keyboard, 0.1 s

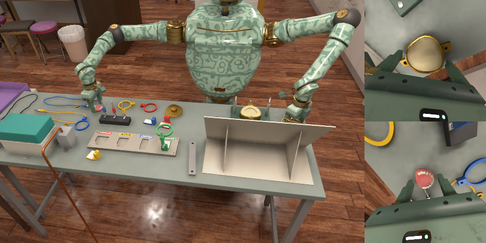R -480 833 1056, 0 100 1, -28 1 -96, 62. L 468 825 861, 0 100 0, 81 0 58, 110. Base. Camera 855, -3 67 74, 100 4 0

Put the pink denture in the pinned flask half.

R> f2 L> f2
